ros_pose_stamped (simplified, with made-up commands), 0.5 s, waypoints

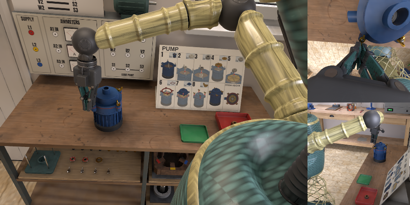R 654 193 166, -12 8 -99, -57 -82 0, 2. Base. Camera -17 257 693, 71 -35 -62, -38 -92 7
pose: {position: {x: 0.6537, y: 0.1928, z: 0.1657}, orientation: {x: -0.952, y: 0.298, z: 0.069, w: 0.021}}
gripper: {position: 0.0020}
base: {forward: 0.0000, left: 0.0000, turn_left: 0.000}

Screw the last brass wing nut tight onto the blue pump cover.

pose: {position: {x: 0.6662, y: 0.2034, z: 0.1666}, orientation: {x: -0.835, y: 0.545, z: 0.060, w: 0.041}}
gripper: {position: 0.0000}
base: {forward: -0.0001, left: 0.0000, turn_left: 0.000}
